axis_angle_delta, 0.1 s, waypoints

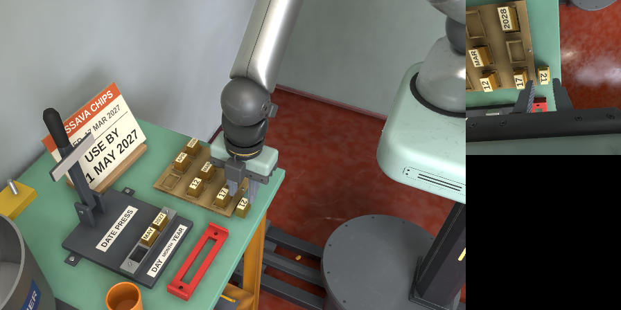R 341 373 64, 0 0 -100, -100 2 0, 29. Camera 114 899 767, 29 -62 -72, -90 -43 0

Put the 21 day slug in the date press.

position: -0.1 -0.1 -0.4; rotation: -0.68 0.73 0.07 0.2
